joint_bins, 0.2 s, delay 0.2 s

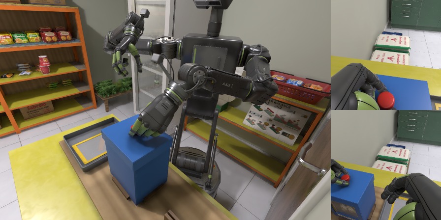R joints 78 80 -45 134 -104 80 -84, 422 -261 1163, 30 51 -81, 86 -51 0, 50, tips 15 15 124, 24 79 125, 6 80 125, -10 40 66, -22 39 59. L joints 80 0 -65 61 56 -59 67, 623 -160 1060, -5 -58 -81, -100 6 2, 9, tips 16 -31 124, 16 -64 124, 7 -45 63, -10 -43 56, -22 -42 51. Torso joints 427. Base. Camera 972 16 1360, -83 -21 -51, -28 96 5

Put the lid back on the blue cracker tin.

128 128 128 128 128 128 128 132 128 128 128 128 128 128 128 128 128 128 128 128 128 128 128 129 127 128 126 129 127 127 0 128 128 128 128 128 128 128 128 128 128 128 128 128 128 128 128 128 128 128
